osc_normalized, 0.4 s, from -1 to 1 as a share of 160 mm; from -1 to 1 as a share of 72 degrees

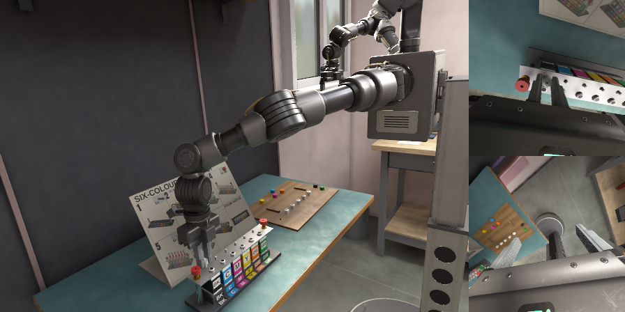R 419 -282 431, 0 0 -100, -42 -91 0, 110. L 389 754 120, 0 0 -100, -7 -100 0, 17. Base. Camera -133 1209 606, 61 -74 -28, -78 -61 -10

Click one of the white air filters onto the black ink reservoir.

[0.000, 0.000, 0.000, 0.000, 0.000, 0.000, -1.00, -0.003, 0.001, -0.041, 0.000, 0.000, 0.000, 0.85, 0.000, 0.000, 0.000]
